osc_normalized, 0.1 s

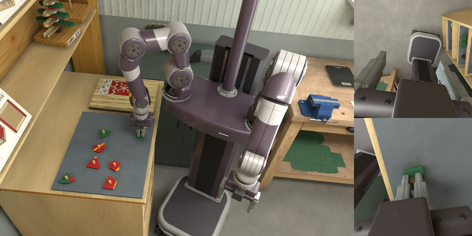R 162 -311 46, 0 -1 -100, 47 -88 1, 11. L 395 207 235, 0 0 -100, 0 -100 0, 94. Base. Camera 950 193 1127, -64 -27 -72, -45 89 7

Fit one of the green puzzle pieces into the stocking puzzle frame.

[-0.033, -0.060, 0.063, -0.003, -0.001, -0.107, 1.00, 0.000, 0.003, -0.001, 0.000, 0.000, 0.000, -1.00, 0.000, 0.000, 0.000]
